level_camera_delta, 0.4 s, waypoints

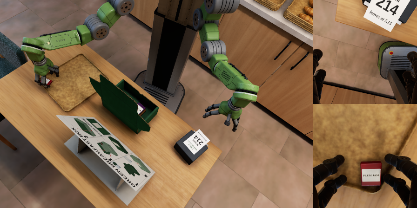R -444 1044 675, 0 100 0, -38 0 -93, 61, tips 18 -39 147, 18 39 147, -18 39 146, -18 -39 147. L 418 911 427, 0 100 0, -91 0 41, 126, tips 18 74 147, 18 -74 147, -18 -74 147, -18 74 147. Base. Camera 1084, 11 88 47, 99 -12 0

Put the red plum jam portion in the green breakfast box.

R502515505500500500501t500501500i500500500m500500500r500500500 L500500500 B500500500
